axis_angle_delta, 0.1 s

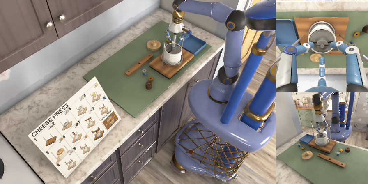R 434 3 197, 0 1 -100, 50 86 1, 52, tips 0 -34 146, 29 17 146, -29 17 146. Base. Camera -229 1039 1231, 43 -45 -78, -74 -68 -1

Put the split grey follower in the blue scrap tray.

position: 0.0 0.0 -1.7; gripper: 5.2; thumb: 0.0 0.0 0.0; index: 0.0 0.0 0.0; middle: -0.1 0.1 0.0
base: 0.0 0.0 0.0
